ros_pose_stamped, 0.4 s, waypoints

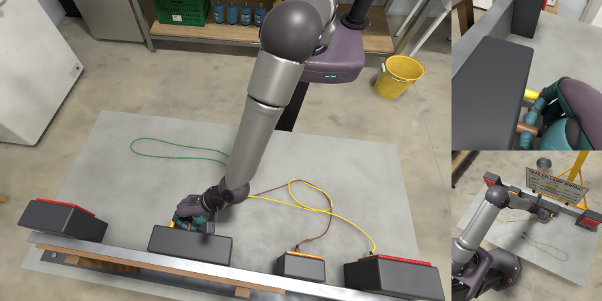R 631 -263 31, 40 -4 -92, -11 -99 0, 0, tips 17 35 107, 18 56 108, 7 45 63, -10 43 56, -22 42 51. Base. Camera 752 -103 772, -47 -12 -87, -19 98 -3
pose: {position: {x: 0.6313, y: -0.2634, z: 0.0313}, orientation: {x: 0.977, y: -0.055, z: 0.203, w: 0.011}}
gripper: {position: 0.0005}
thumb: {thumb_x: 0.0167, thumb_y: 0.0351, thumb_z: 0.1066}
index: {index_x: 0.0184, index_y: 0.0564, index_z: 0.1084}
middle: {middle_x: 0.0067, middle_y: 0.0448, middle_z: 0.0628}
ring: {ring_x: -0.0100, ring_y: 0.0427, ring_z: 0.0563}
little: {little_x: -0.0218, little_y: 0.0418, little_z: 0.0507}
base: {forward: 0.0000, left: 0.0000, turn_left: 0.000}

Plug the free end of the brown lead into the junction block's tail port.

pose: {position: {x: 0.6303, y: -0.2635, z: 0.0316}, orientation: {x: 0.978, y: -0.057, z: 0.202, w: 0.012}}
gripper: {position: 0.0000}
thumb: {thumb_x: 0.0198, thumb_y: 0.0534, thumb_z: 0.0957}
index: {index_x: 0.0225, index_y: 0.0394, index_z: 0.0964}
middle: {middle_x: 0.0067, middle_y: 0.0450, middle_z: 0.0635}
ring: {ring_x: -0.0107, ring_y: 0.0423, ring_z: 0.0567}
little: {little_x: -0.0215, little_y: 0.0418, little_z: 0.0506}
base: {forward: -0.0001, left: 0.0000, turn_left: 0.000}
